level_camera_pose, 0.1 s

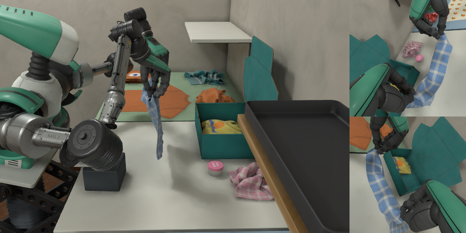R -69 336 970, -5 100 -1, 77 5 64, 0, tips 16 38 123, 22 48 125, 3 47 125, -12 47 121, -28 49 110. L -75 332 1146, -5 100 0, -82 -4 57, 0, tips 13 -40 124, 22 -50 126, 6 -49 126, -13 -47 122, -28 -49 109. Base. Camera 1418, 0 40 92, 100 0 0
R483584492495600499577505564000t500500500i500500500m500500500r500500500l500500500 L481583536495600500418496557000t500500500i500500500m500500500r500500500l500500500 B500500500

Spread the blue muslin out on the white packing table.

R480584496491600499576507564000t504534482i496478489m502489493r500501500 L479583541492600499419494558000t507464480i496524488m499512493r500499500
